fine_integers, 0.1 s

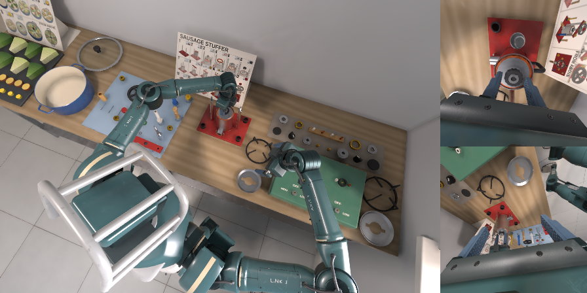R 441 -185 326, 10 41 -91, -100 2 -10, 110. L 595 111 170, 0 0 -100, 100 10 0, 47. Base. Camera 135 -178 1081, 30 20 -93, 60 -80 2
44134,-18540,32557,-19465,19486,3204,11000,59467,11147,16981,21110,23241,5,4679,0,0,0

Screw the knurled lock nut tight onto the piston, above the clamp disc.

44107,-18534,32563,-19464,19485,3203,11000,59467,11147,16581,21211,23148,5,679,11,0,0
